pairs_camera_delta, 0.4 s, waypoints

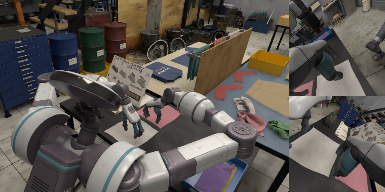R 49 141 1358, -5 84 54, -74 -39 54, 64, tips 21 16 153, 30 100 154, 6 100 154. L -77 207 1239, -5 84 54, -74 -40 55, 64, tips 21 -16 153, 30 -100 154, 6 -101 155. Base. Camera 941, 5 -84 -53

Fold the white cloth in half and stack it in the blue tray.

R: position x=-61 y=+16 z=+56 grip=+1 thumb thumb_x=+0 thumb_y=+0 thumb_z=+0 index index_x=+0 index_y=+0 index_z=+0 | L: position x=-61 y=+14 z=+58 grip=-1 thumb thumb_x=+0 thumb_y=-1 thumb_z=+0 index index_x=+0 index_y=+1 index_z=+0 middle middle_x=+0 middle_y=+1 middle_z=+0 | base forward=+0 left=+0 turn_left=+0.0
